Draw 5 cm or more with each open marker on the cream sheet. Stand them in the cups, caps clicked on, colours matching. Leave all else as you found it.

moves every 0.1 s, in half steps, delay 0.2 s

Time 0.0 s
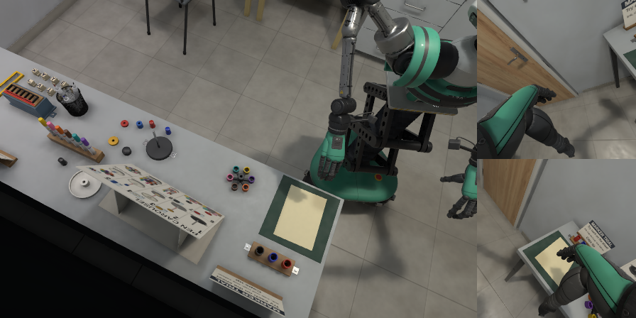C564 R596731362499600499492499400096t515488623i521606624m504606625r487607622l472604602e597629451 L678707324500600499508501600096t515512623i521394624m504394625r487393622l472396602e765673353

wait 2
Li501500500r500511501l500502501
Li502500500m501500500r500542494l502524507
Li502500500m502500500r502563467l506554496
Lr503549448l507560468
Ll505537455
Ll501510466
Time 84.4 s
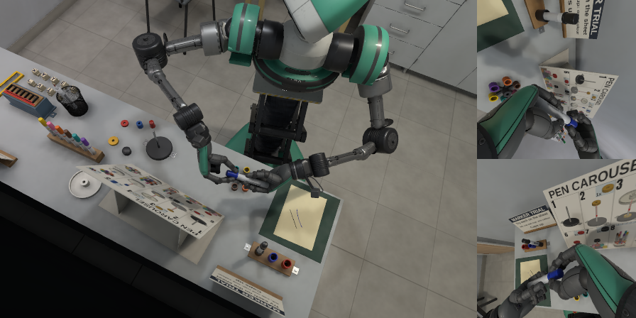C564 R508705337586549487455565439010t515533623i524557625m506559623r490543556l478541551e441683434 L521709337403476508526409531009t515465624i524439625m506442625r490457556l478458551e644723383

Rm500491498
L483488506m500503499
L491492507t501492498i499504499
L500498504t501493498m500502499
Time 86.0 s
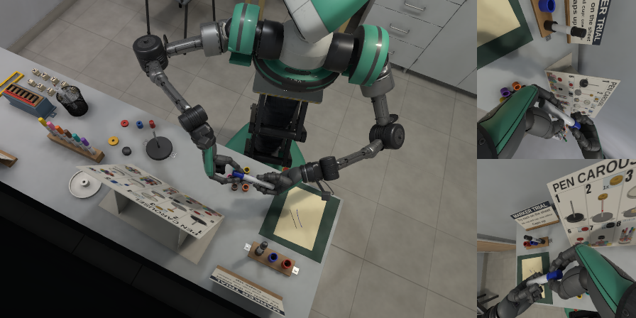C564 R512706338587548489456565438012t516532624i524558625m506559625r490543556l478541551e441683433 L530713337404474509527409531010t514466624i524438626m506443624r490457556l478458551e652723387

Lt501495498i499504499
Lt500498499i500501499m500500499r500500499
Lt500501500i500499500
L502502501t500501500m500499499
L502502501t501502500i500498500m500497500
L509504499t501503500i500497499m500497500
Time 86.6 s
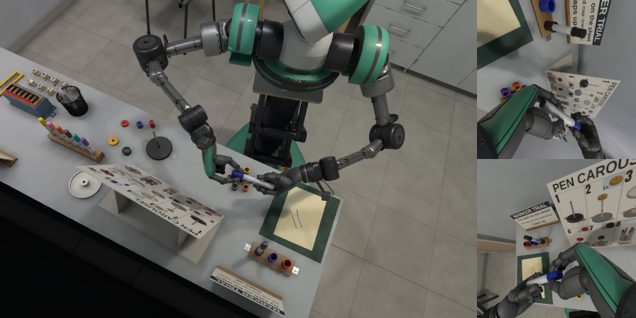C564 R512706338587548488456565438012t516532624i524558625m506559625r490543556l478541551e441683433 L530713337404474509527409531011t514466624i524437626m506443624r490457556l478458551e652723387

L523510496t501506500i500494499m500493500r500501501l500501501
L550520493t500508500i500493500m500490501r500501504l500502504
L573530489i500496500l500501503
R501500498499498502500t500511497m499493497 L586530488500502506500t500504500m500495501r500501507l501502503
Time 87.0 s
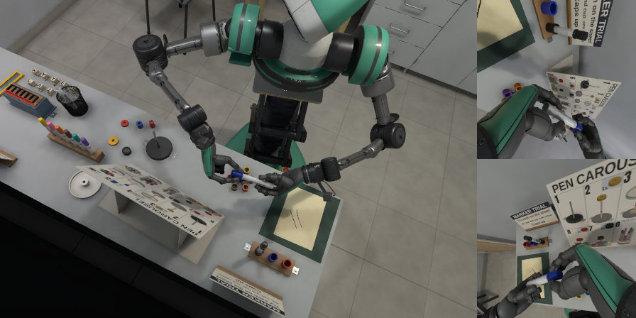C564 R511706338587548488456565438011t516532624i524558625m506559625r490543556l478541551e441683433 L533714336404475509527409531019t515470624i524434625m506439624r490458557l478459551e654723388

R502500490498496506500 L582524486499504513500l501501504
R504502472494492517500 L561510487499506519500r500501504
R508504452489486528500 L536496490499508521500l500499503
R509508431485478539500 L517492494501506515500r500500501l500500502
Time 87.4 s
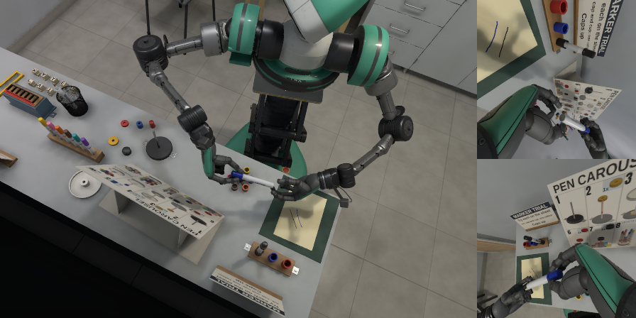C564 R511706337587549489456564437011t516532624i524558625m506559625r490543556l478541551e441683432 L548720334405471510531410531032t515477624i524430625m506430625r490459564l479461556e663723396

R513510420482474547500 L508494497501502509500
R518510419479474550500e543490416
R526508424479474550500
R542504439479472550500 L499498502
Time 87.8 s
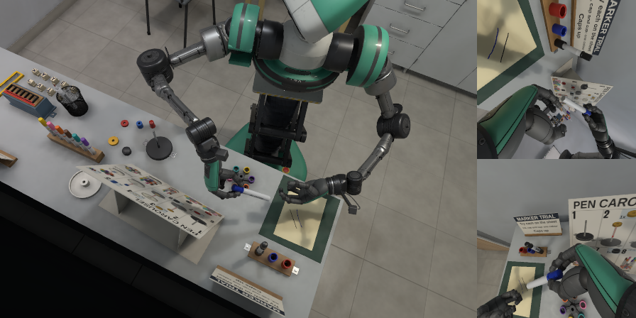C564 R512708325573568495452546426011t516532624i524558625m505559625r490543556l478541551e447685418 L554719332409461513541414529032t515477624i524430625m506430625r490459566l479461559e662726400

R562502455478472552500
R578498470478474552500
R588496478478474552500
R593496482479472550500
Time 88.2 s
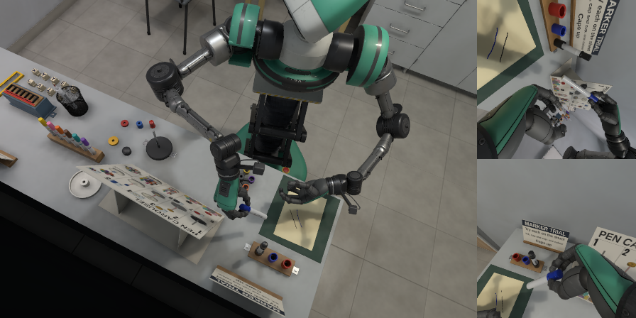C564 R519710312546588496456519412011t516532624i524558625m505559625r490543556l478541551e457682402 L554719333409461513541414530032t515477624i524430625m506430625r490459566l479461560e662726400

R594496484479472550500e573472442
R592496483479474550500e575470449
R590498483482474549500e580472453
R581502479483476545500
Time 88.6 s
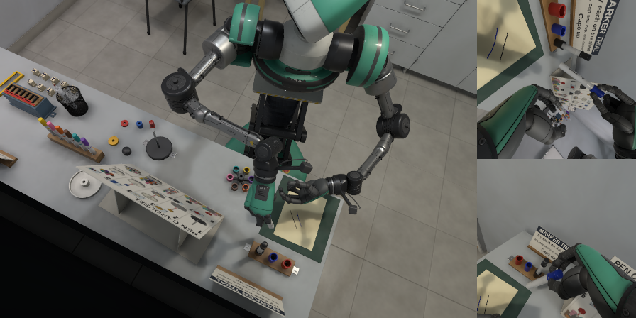C564 R536710307514598488472493404011t516532624i524558625m505559625r490543556l478541551e471678390 L554719333409461513541414530032t515477624i524430625m506430625r490459566l479461560e662726400

R563510475486478537500
R532518465488486525500t499510497m500493496
R506526457492492514500
R486530452
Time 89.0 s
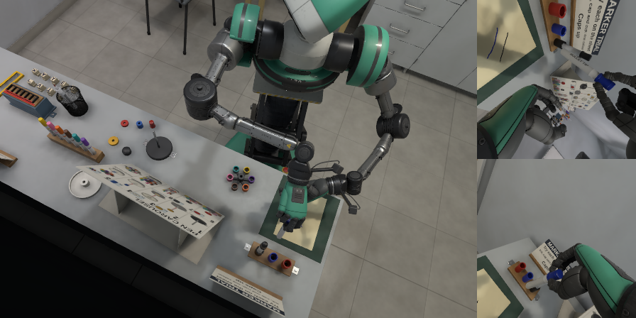C564 R550710303488597478492477403011t516532624i524558625m505559625r490543556l478541551e486674382 L554719333409461513541414530032t515477624i524430625m506430625r490459566l479461560e662726400

R480530452
R481524461
R488516474
R496506488e502498501
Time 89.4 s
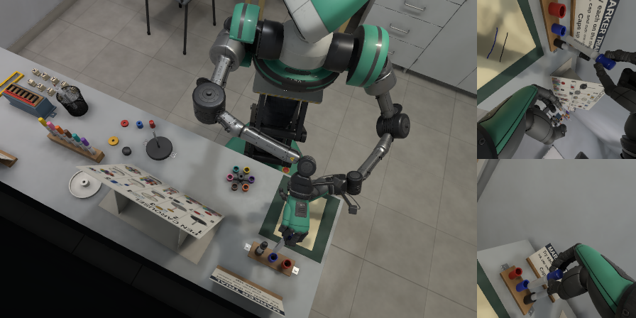C564 R551715294480594473499473404011t515532624i524558625m505558624r490543556l478541551e491676381 L554719333409461513541414530032t515477624i524430625m506430625r490459566l479461560e662726400

hold
hold
R499500502
hold
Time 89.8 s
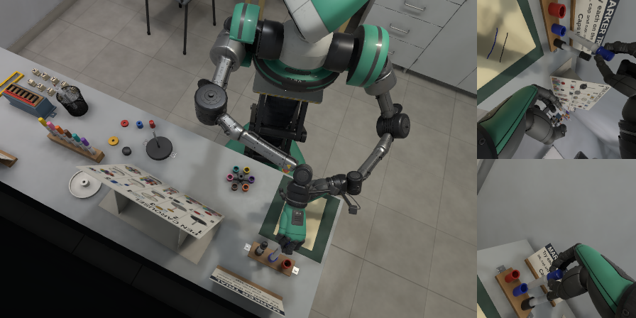C564 R549718289481594473499473404011t515532624i524557625m505558624r490543556l478541551e492677380 L554719332409461513541414530032t515477624i524430625m506430625r490459566l479461560e662726400

hold
hold
L499498502
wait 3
R500502500t498508498m501494498
R500504500499498497500i499497499
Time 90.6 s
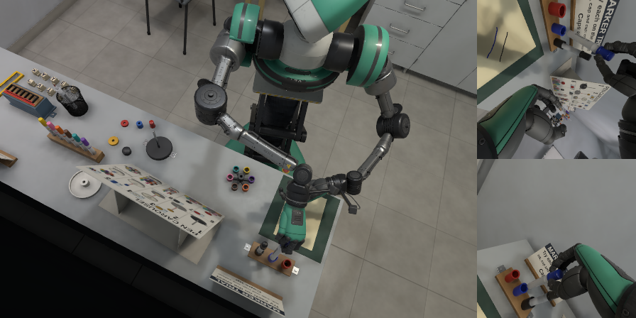C564 R549719290481594473499472404011t515532624i524557625m505558624r490543556l478541551e492677380 L553719333409461513541414530032t515477624i524430625m506430625r490459566l479461560e662726400

R501508503498498495500t499507498m500495498
R502508505496498494500i499498499
R502512505
R502512505t500507498i499499499m500495498
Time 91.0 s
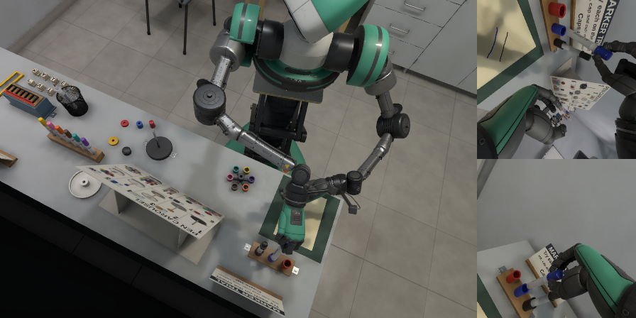C564 R549719290483594472500472404012t514531624i524557625m506559625r490543556l478541551e491678381 L554719333409461513541414530032t515477624i524430625m506430625r490459566l479461560e662726400

R504510506
R503508508503500499500
R500508504503500497500i500498500
R498506499506500496500
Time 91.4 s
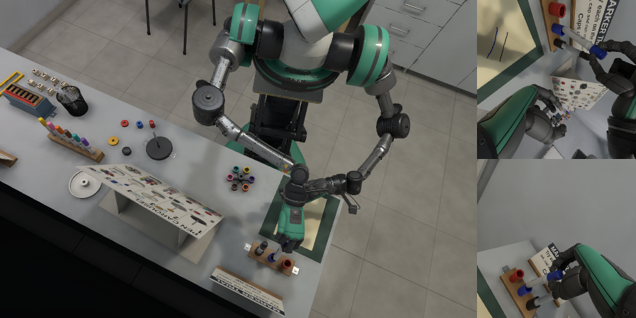C564 R550722291484594471500470404012t514531624i523558625m506559624r490543556l478541551e490679381 L553719333409461513541414530032t515477624i524430625m506430625r490459566l479461560e662726400

R493506489513500494500
R491506479520500493500
R487510472523500490500
R487512472521500489500
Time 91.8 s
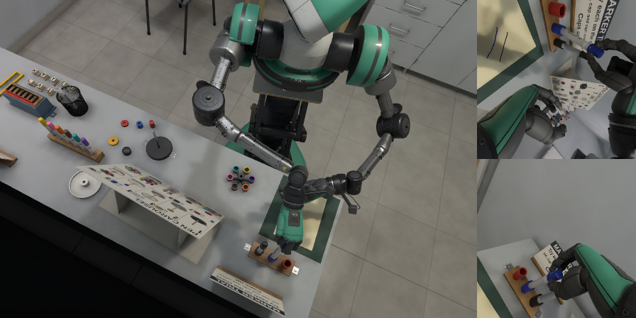C564 R549724290487597477499477403012t514531624i524558625m506559624r490543556l478541551e490680381 L553719333409461513541414530032t515477624i524430625m506430625r490459566l479461560e662726400

R490516477516500491500
R493520485510500495500t501507498r500499501l501500501
R497522492505500498500
R499522497
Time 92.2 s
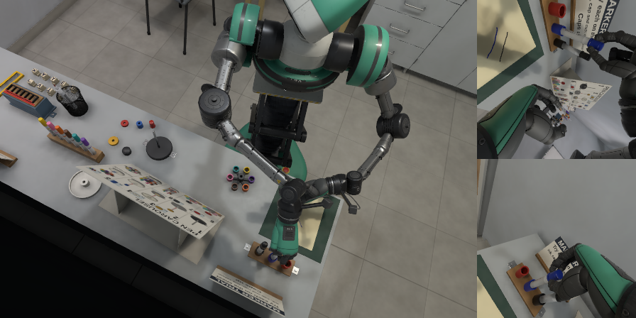C564 R547726286493599490498490401012t514531624i524558625m506559624r490543556l478541551e495681380 L553719333409461513541414530032t515477624i524430625m506430625r490459566l479461560e662726400

R500518500
R500512500
R500506500
hold
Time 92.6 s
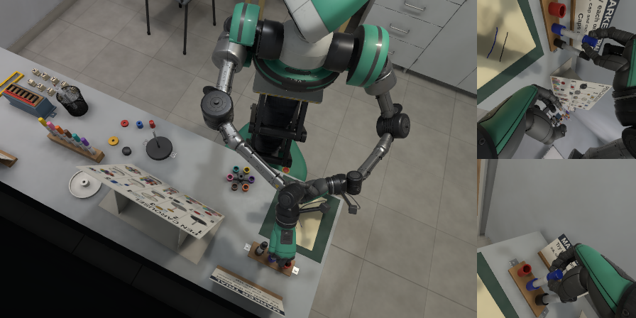C564 R547731285494600493498492400012t515531624i524558625m506558624r490542557l478541552e497683380 L553719333409461513541414530032t515477624i524430625m506430625r490459566l479461560e662726400

hold
Rt500505499m500497499
R500502500t500502500i500499500m500499500
Rt500499500i500501500m500501500
Rt500499500i500502500
R499500502t500498500i500503500m500502500
R500496500t500498500i500503500m500503500
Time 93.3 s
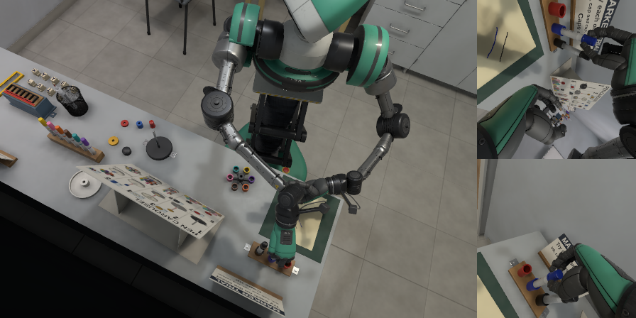C564 R547732284494600492498492400014t515530624i524558626m506559625r490542557l478541552e497683380 L553719333409461513541414530032t515477624i524430625m506430625r490459566l479461560e662726400

R499478502t500495500i500507500m500507500r500499501l500499501e496482499
R500458504t500494500i500510500m500509501r500500502l500498503
R497438514500502500500t500496500i500508500r500497504l501498503
R490434526500504500500r500499506l501499505
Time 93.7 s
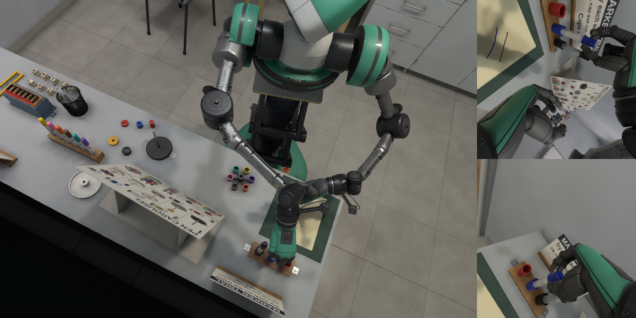C564 R547729285494600492498492400024t515526624i524564626m506565625r490542558l478541553e497682379 L553719333409461513541414530032t515477624i524430625m506430625r490459566l479461560e662726400

R468444539500510500500
R444464552501514498500r500501503l500500503
R422484560503518499500r500500502e414490534
R408494563503522499500l500500501
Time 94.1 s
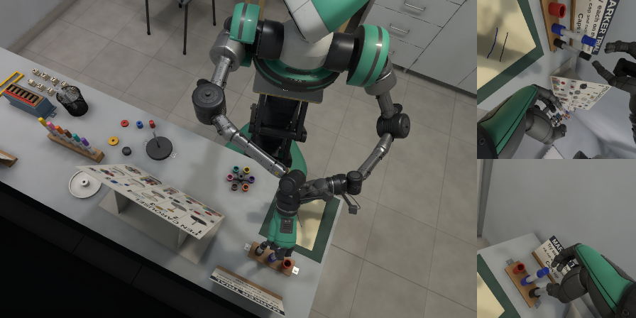C564 R545719289494600492494492401032t515523624i524571626m506570625r490540564l479539558e491677381 L554719333409461513541414530032t515477624i524430625m506430625r490459566l479461560e662726400

R403498564503524499500l500500501
R404500562503522497500
R404502562503522497500
R401502563503524499500e428498560
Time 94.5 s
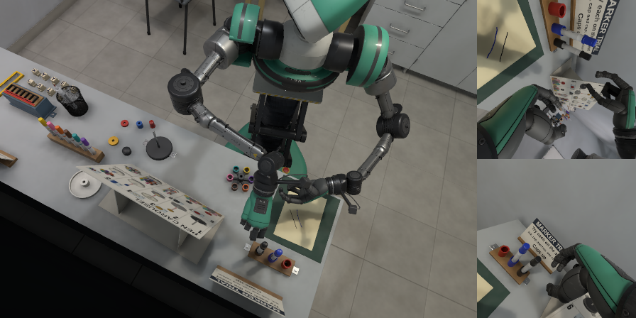C564 R525716303495600493478492403032t515523624i524571626m506570626r490540566l479539559e474676388 L553719333409461513541414530032t515477624i524430625m506430625r490459566l479461560e662726400

R401500563503524499500e433494564
R401498563503522499500e438496568
R401500563503522497500e443500572
R404500562501522496500e448500574
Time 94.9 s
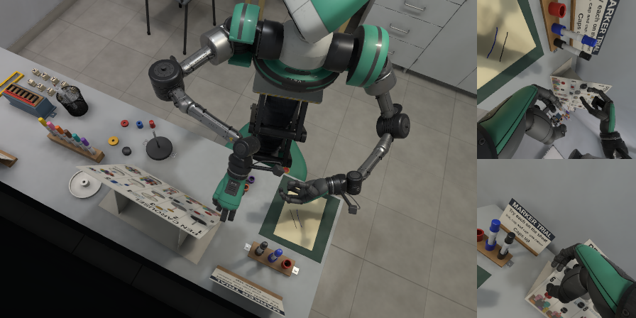C564 R506716316495600495463493407032t515523624i524571626m506570626r490540566l479539559e459676400 L553719333409461513541414530032t515477624i524430625m506430625r490459566l479461560e662726400

R404500562501524498500e454498577
R404500562503524499500e456496582
R404500562503522499500
R404500562503522499500
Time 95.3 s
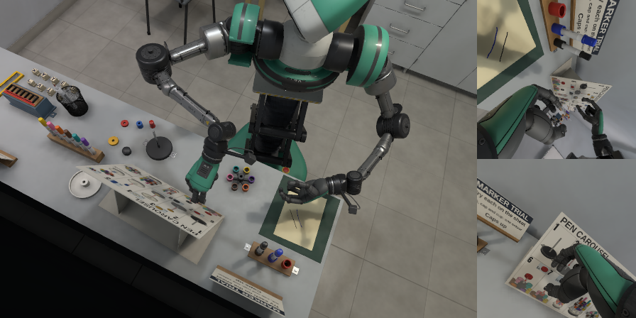C564 R486716328496600496449494414032t515523624i524571626m506570626r490540566l479539559e447676416 L553719333409461513541414530032t515477624i524430625m506430625r490459566l479461560e662726400

R404498562501522498500
R405498565501522498500
R406498567501522496500
R408500568503524497500
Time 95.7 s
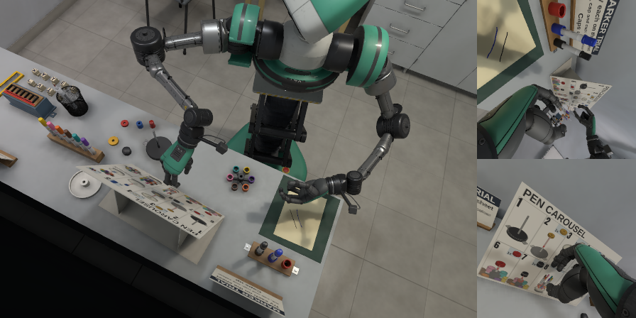C564 R466716341497600497436496423032t515523624i524571626m506570626r490540566l479539559e441676433 L553719333409461513541414530032t515477624i524430625m506430625r490459566l479461560e662726400

R410498569503524499500
R410498569503522499500
R409500570501522498500
R409500570501522498500
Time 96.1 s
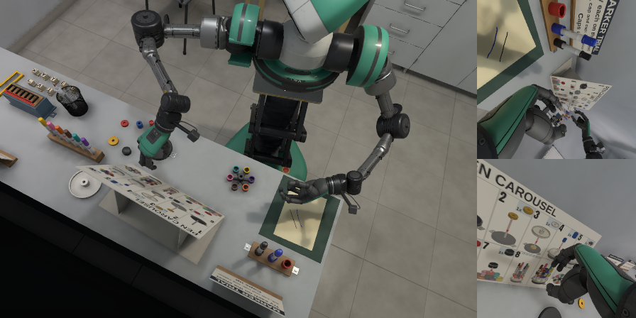C564 R450716353499600498425498433032t515523624i524571626m506570626r490540566l479539559e439675451 L553719333409461513541414530032t515477624i524430625m506430625r490459566l479461560e662726400

R410498569501522498500
R410498569501522498500
R410500569501524498500e515502557
R410500569501524498500
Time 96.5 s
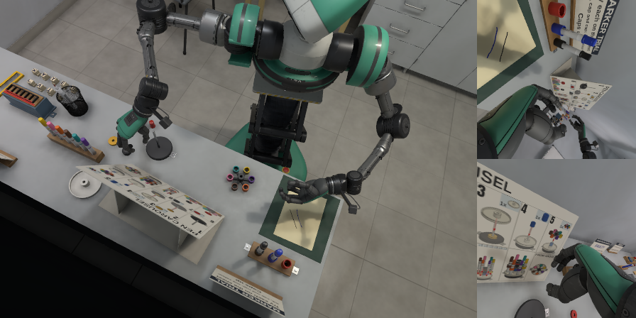C564 R432716367500600498416499445032t515523624i524571626m506570626r490540566l479539559e440673467 L553719333409461513541414530032t515477624i524430625m506430625r490459566l479461560e662726400

R410498569501522498500
R409502570503522499500
R409500570503522499500
R410498569501522498500
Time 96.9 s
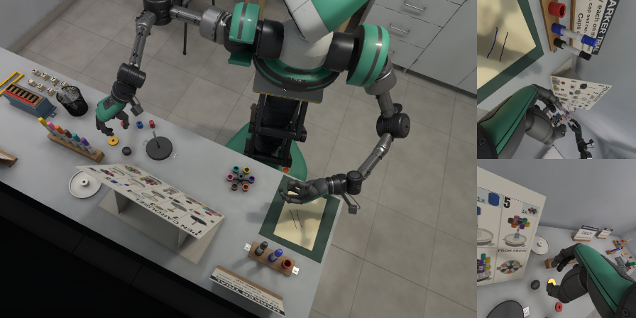C564 R411716383502600499408501461032t515523624i524571626m506570626r490540566l479539560e444673477 L553719333409461513541414530032t515477624i524430625m506430625r490459566l479461560e662725400

R410498569501522498500
R409498570501524498500e506506513
R409498570501524498500
R409500570501522498500
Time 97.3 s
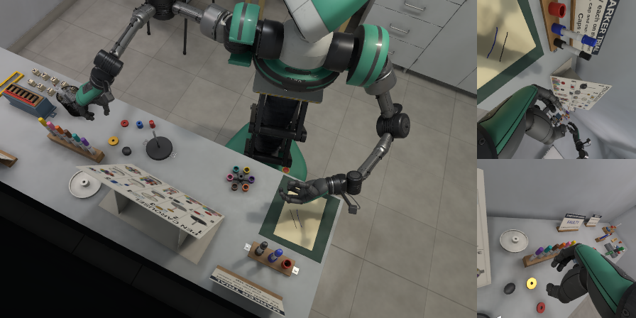C564 R395716396503600499403503474032t515523624i524571626m506570626r490540566l479539560e446672483 L553719333409461513541414530032t515477624i524430625m506430625r490459566l479461560e662726400

R410500569502522501500
R410500569502522501500
R410498569500522500500
R410498569501524498500
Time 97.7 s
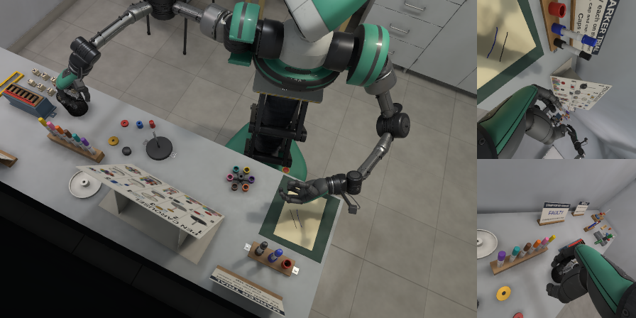C564 R374716412505600499400505492032t515523624i524571626m506570626r490540566l479539560e446672484 L553719333409461513541414530032t515477624i524430625m506430625r490459566l479461560e662725400

R410498569501524498500
R411500567503522499500
R413504565502520501500
R420508559502520501500
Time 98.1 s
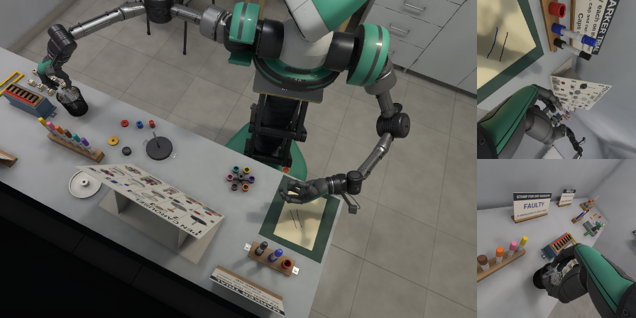C564 R356716426507600498401507508032t515523624i524571626m506570626r490540566l479539560e444672479 L553719333409461513541414530032t515477624i524430625m506430625r490459566l479461560e662725400

R440522546500516500500
R462534528500510500500
R482536513501506503500
R496530505
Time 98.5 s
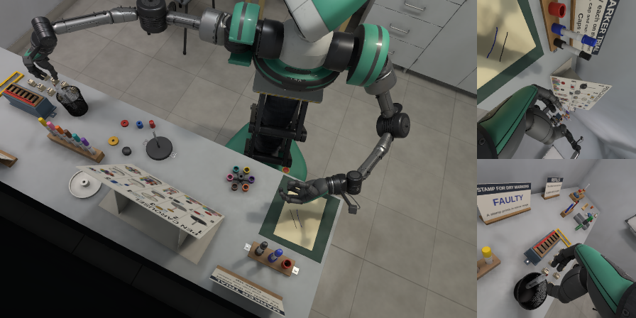C564 R341719437508600498402508520032t515523624i524571626m506570626r490540566l479539560e440672468 L553719333409461513541414530032t515477624i524430625m506430625r490459566l479461560e662725400

R502518501
hold
R501500498
hold
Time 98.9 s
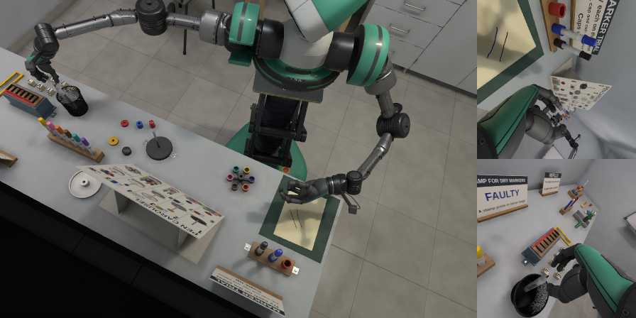C564 R340724439507600498403507522032t515523624i524571626m506570626r490540566l479539560e440673466 L553719333409461513541414530032t515477624i524430625m506430625r490459566l479461560e662725400

hold
hold
R502508501
R502518501
R502534501
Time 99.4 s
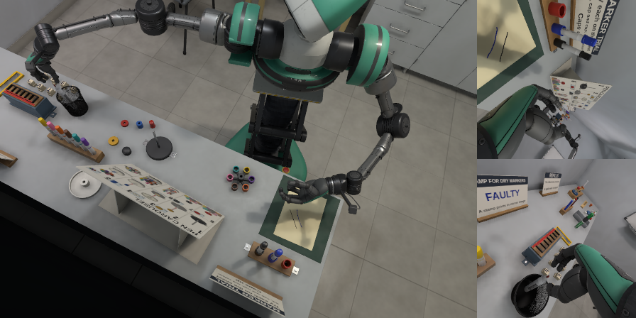C564 R340724438507600498403507522032t515523624i524571626m506570626r490540566l479539560e440673466 L553719333409461513541414530032t515477624i524430625m506430625r490459566l479461560e662725400

R504546500t500503500i500496500m500497500
R504550500498500499500t500509500i500491500m500491500
R504544500t500502500i500499500m500499500
R503532499t501507499i499497499m500497499r500500499l500500499
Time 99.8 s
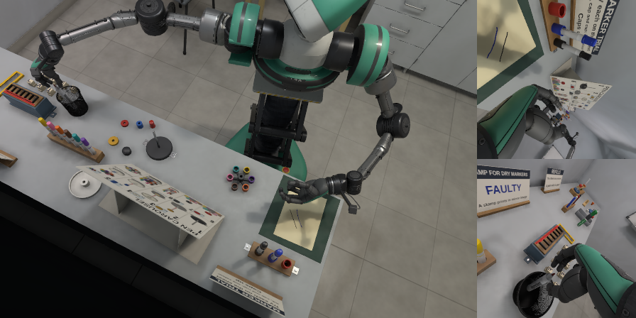C564 R341731438507600498403507522031t515524624i524570626m506569626r490540566l479539560e440674466 L553719333409461513541414530032t515477624i524430625m506430625r490459566l479461560e662725400

R503520499t500503500i500495500m500495500r500500501l501500500
R500510500t500504500i500495500m500495500
Rt500503500i500496500m500496500l500500501
Rr499500500
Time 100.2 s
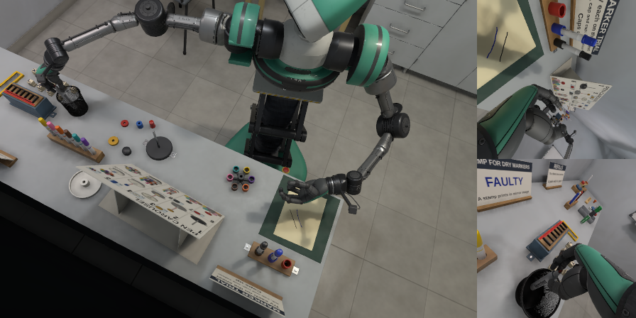C564 R341738438507600498403507522017t515531624i524564625m506563625r490540565l479539559e440674466 L553719333409461513541414530032t515477624i524430625m506430625r490459566l479461560e662725400

R502500501t500506498i499496499m500497498r500500497l500500498
hold
Rt500507498m500497499r500500497l501500497
Rr500500497l501501497
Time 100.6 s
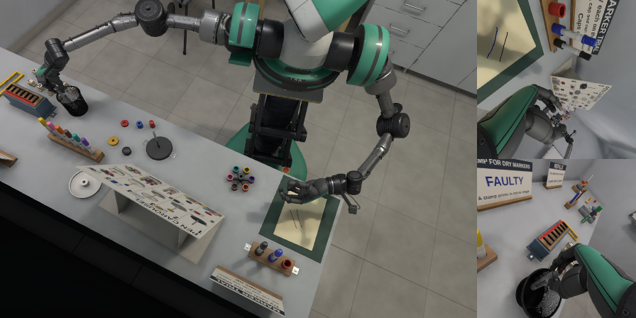C564 R341738438507600497403507522012t515533624i524560625m506560625r490540565l479539559e440674465 L553719333409461513541414530032t515477624i524430625m506430625r490459566l479461560e662725400

R500494500t501510497i499494498m500495498r500500497
R500486500t501511497m500494498r500500497l500500498
R498468499r500500497l500500498e499502504
R497446501i499494498l500500498e502500507
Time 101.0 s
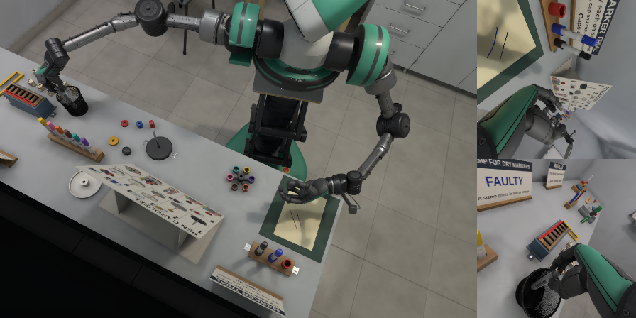C564 R341738438507600498403507522011t515534624i523560625m506559625r490540561l479540555e440674466 L553719333409461513541414530032t515477624i524430625m506430625r490459566l479461560e662725400

R497422501t501511497r500501497l500501498e500498504
R497402501l500501498
R503398497
R512404490499498497500r499501499l500501499
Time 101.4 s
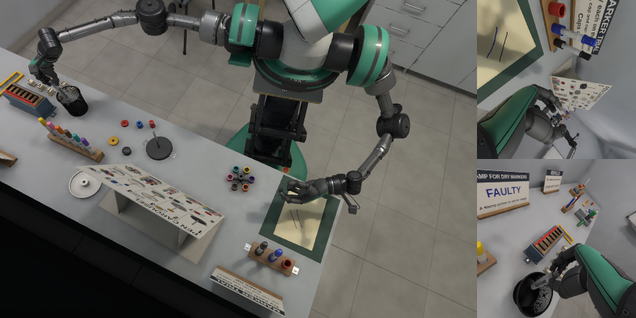C564 R341726438507600497403507522010t515534624i523560625m506559625r490541558l479540553e440674467 L553719333409461513541414530032t515477624i524430625m506430625r490459566l479461560e662726400

R531424475496494494500
R552450458495492492500
R572470446492490488500t501510497m500496498r500502499
R584484438490488486500
